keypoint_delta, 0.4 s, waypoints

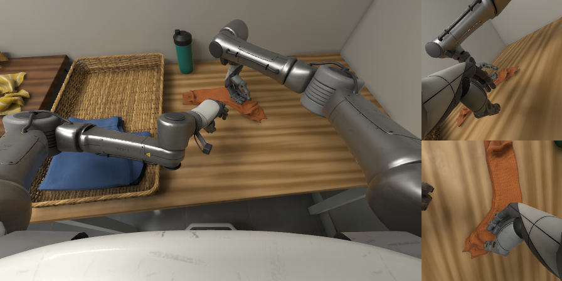R 136 535 527, 59 62 -52, -46 79 42, 25, tips 15 30 134, 25 71 135, 6 71 135, -12 71 131. L 26 511 389, 22 93 31, -53 38 -76, 38, tips 14 -23 134, 25 -77 135, 7 -78 135, -11 -78 132. Base. Head 0 58. Camera 1361, 0 85 52, 100 0 0

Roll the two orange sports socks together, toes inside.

R499493500499504501493509507t500500500i500500500m500500500r500499500 L500500501498502496503499502t500500500i500500500m500501500r500500500 B500500500
